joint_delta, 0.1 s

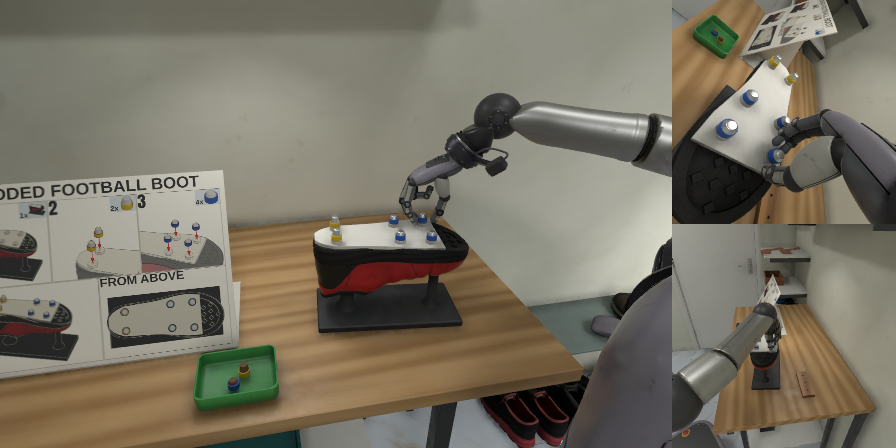R joints 153 81 37 112 -74 -59 -7, 461 -261 183, -1 0 -100, 83 55 -1, 22, tips 12 22 104, 20 57 105, 6 57 105, -8 34 55. Torso joints 709. Base. Camera 101 304 510, 64 -61 -47, -70 -72 0

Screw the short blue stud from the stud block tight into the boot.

R394418548353771425037501t500500500i500499500m500500500r500500500 B500500500
